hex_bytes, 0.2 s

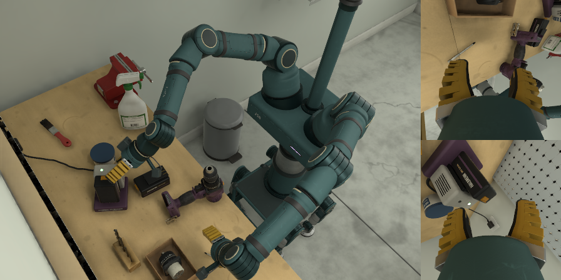R -254 1048 664, -71 66 -23, -15 -46 -88, 69. L 49 1107 450, -30 79 53, -40 -61 68, 65. Camera 1234, 3 80 60, 100 -3 0

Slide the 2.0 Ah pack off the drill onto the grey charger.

8467FA81C8846CB5273808007FF7FF80080080045C
